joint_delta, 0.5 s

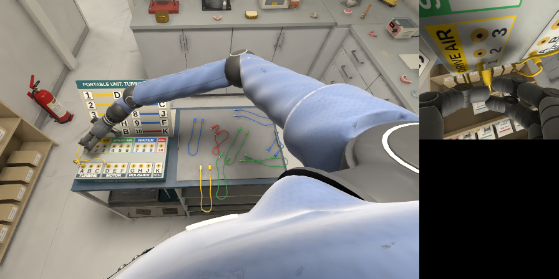R joints 64 17 -96 81 -22 2 -7, 791 283 109, 12 80 -58, -88 36 32, 0, tips 0 -10 159, 15 12 160, -15 5 160. Torso joints 919. Base. Head -25 58. Camera 121 -33 900, 47 -22 -85, -43 -90 0

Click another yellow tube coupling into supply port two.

R494505498498504503492501t500503498i500498499m500497498 B500500500 E501500
